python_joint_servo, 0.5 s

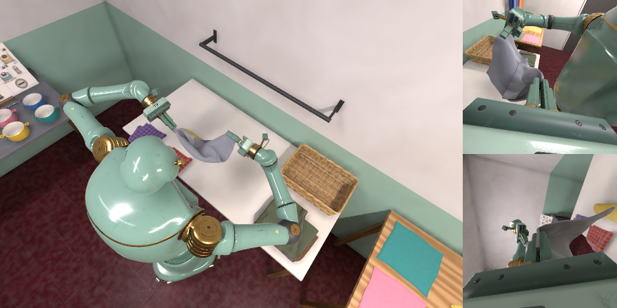R joints 70 46 -70 107 -41 41 -17, 440 -16 457, -1 100 -6, 40 -5 -92, 3. L joints 129 91 -115 135 -47 64 103, 289 186 490, 0 -91 -41, -100 0 1, 6. Torso joints 429. Base. Camera -42 -366 1288, 42 29 -86, 64 -76 6
right.servo_j([1.220, 0.807, -1.225, 1.863, -0.718, 0.714, -0.297])
right.gripper.move(0.003)
left.servo_j([2.248, 1.590, -2.001, 2.352, -0.828, 1.126, 1.801])
left.gripper.move(0.006)
torso.move(0.429)
base.move(0.000, 0.000, 0.000)

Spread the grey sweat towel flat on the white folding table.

right.servo_j([1.335, 0.829, -1.194, 1.914, -0.852, 0.761, -0.426])
right.gripper.move(0.001)
left.servo_j([2.140, 1.645, -2.067, 2.353, -0.856, 1.092, 1.655])
left.gripper.move(0.007)
